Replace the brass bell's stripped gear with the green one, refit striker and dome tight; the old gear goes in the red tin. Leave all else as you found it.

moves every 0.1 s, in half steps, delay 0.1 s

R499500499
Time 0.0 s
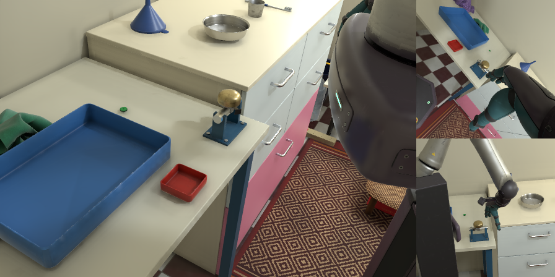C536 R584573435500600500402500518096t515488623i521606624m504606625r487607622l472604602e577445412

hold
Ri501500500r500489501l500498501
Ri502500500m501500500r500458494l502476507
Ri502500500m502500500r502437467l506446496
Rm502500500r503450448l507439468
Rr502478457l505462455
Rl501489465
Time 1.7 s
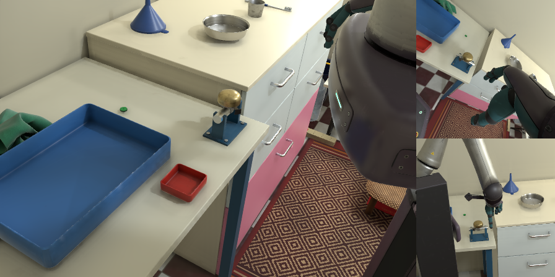C536 R573578439500600500432500574080t515501625i524595626m506597625r490540566l479539559e574442409

R446520511499586499500r500500501e419506516
R449520511499584499500e381514523
R451520513500584497500e360520519
R451520516501584499500e357522505
R452520514501584499500e354524488
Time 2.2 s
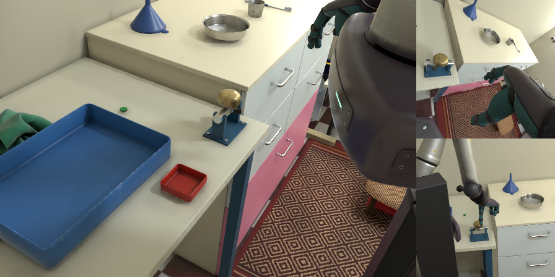C536 R563582442500600499483501598084t515497625i524597626m507596625r490540567l479539560e552445412

R451520513501584499500e350526469
R451518513501582499500e344530452
R451518513500580497500e334540434
R452518511501572499500e331552417
R458516509501562499500e336566404
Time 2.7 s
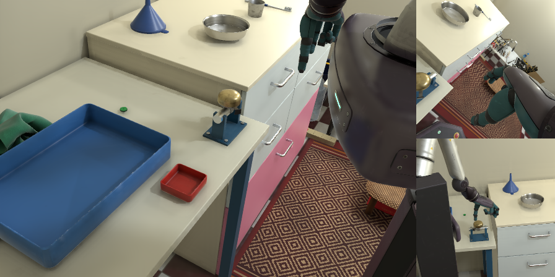C536 R552587445500600499547501588084t515497625i524597626m507596625r490540567l479539560e520452403

R465514507501552499500e331594383
R469512509500546500500e317640355
R466508511501542501500e330676342
R463504514504542501500e369680356
R459508516503556500500e408686380
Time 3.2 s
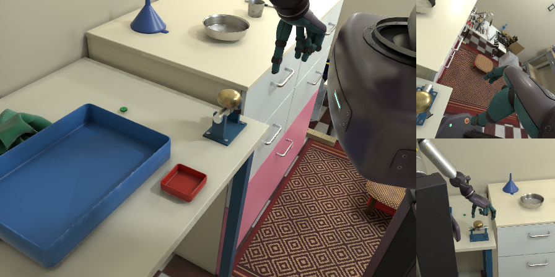C536 R545590447499600499575501566084t515497625i524597626m507596625r490540567l479539560e485480375

R455514517500574500500
R448520519499592499500
R439524519499608499500e486610525
R434528521499618499500
R431530524499624499500
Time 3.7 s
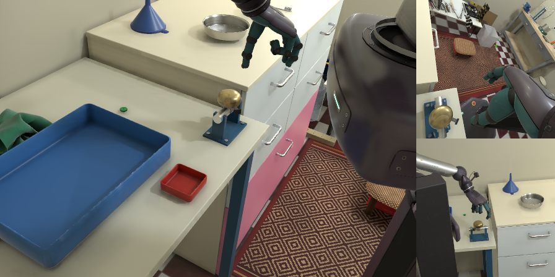C536 R534593451499600500599501514084t515497625i524597626m507596625r490540567l479539560e477509370

R434536524499626499500
R443548520497620500500
R458562514499610501500
R475572509497592503500e537538599
R489574503499576504500
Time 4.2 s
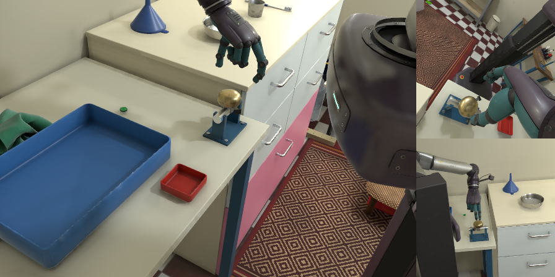C536 R521603455501600501574499433084t515497625i524597626m507596625r490540567l479539560e482518394

R497568500499558504500
R500554500500544503500
R503532500500526503500
hold
hold
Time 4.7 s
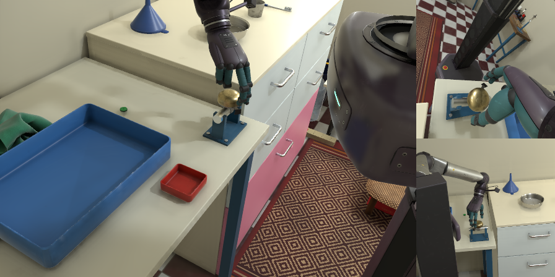C536 R520615455501600500546499411084t515497625i524597626m507596625r490540567l479539560e487523403

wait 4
R501498499
hold
hold
R500508500t500508500i500493500m500492500
R499516501t500511500i500489500m500488500
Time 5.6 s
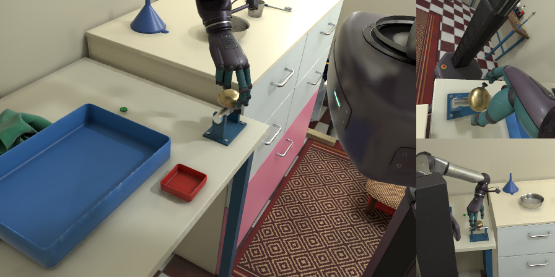C536 R520615455500600500545500411081t515499625i524595626m507594625r490540567l479539560e487523403

R499520501t500511500i500490500m500488500
R500516500t500510500i500490500m500488500
Rt500510500i500489500m500490500
R501504499t500509500i500491500m500495500
Rt500497500m500501500
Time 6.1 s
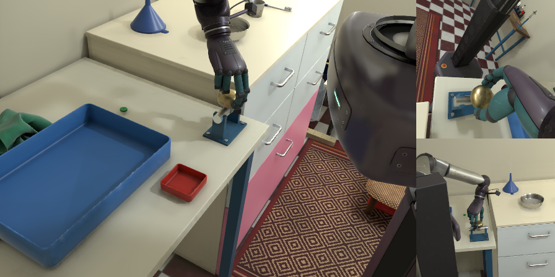C536 R519619456500600500545500411051t515513625i524578626m507580626r490540567l479539560e488524404

R501500499500498500500t500508499i499496499m500494499r500500499l500500499
R501500499500490500500t501519497i498491498m499489497r500500497l500500497
R500500500501478501500t502529494i498487498m499485496
R500498500501460501500i499487498r500500497l501500497e483512466
R501498499500442500500t500529493i499484497m500483496r500500497l501500498
R501498499500412500500t497528493r500500497l501500498
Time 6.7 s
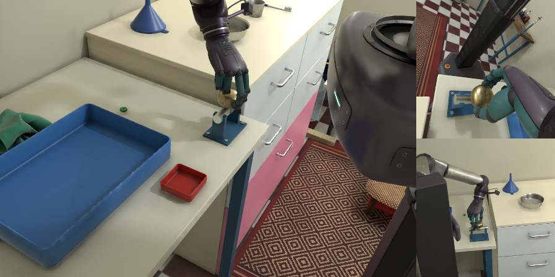C536 R519619456500600500562500422047t521515624i523578625m505577625r490540562l479540556e486526399

R503498500500386500500t494528493m501485496r500500497l500500498e462516394
R503498500501368501500
R500498500503362500500t493529493r500501497l500500498
R500498497501362499500e474498370
R500498497501362499500t498527494i499487498r500501498l500501498
